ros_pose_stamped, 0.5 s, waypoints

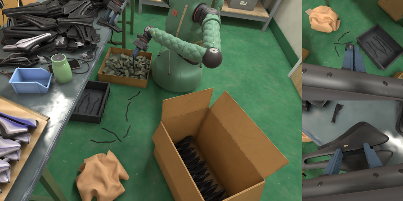R 719 -152 766, 63 3 -78, 7 -100 2, 50. L 697 136 619, 74 8 -67, 1 -99 -11, 2. Camera 1424 1138 1506, -47 -49 -73, -78 61 9
right_pose: {position: {x: 0.7192, y: -0.1523, z: 0.7655}, orientation: {x: -0.942, y: -0.035, z: -0.334, w: 0.002}}
right_gripper: {position: 0.0495}
left_pose: {position: {x: 0.6966, y: 0.1361, z: 0.6192}, orientation: {x: -0.914, y: 0.018, z: -0.402, w: 0.054}}
left_gripper: {position: 0.0016}

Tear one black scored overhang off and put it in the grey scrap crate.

right_pose: {position: {x: 0.7212, y: -0.1533, z: 0.7485}, orientation: {x: -0.948, y: -0.035, z: -0.316, w: 0.011}}
right_gripper: {position: 0.0496}
left_pose: {position: {x: 0.6965, y: 0.1356, z: 0.6177}, orientation: {x: -0.914, y: 0.018, z: -0.402, w: 0.055}}
left_gripper: {position: 0.0000}
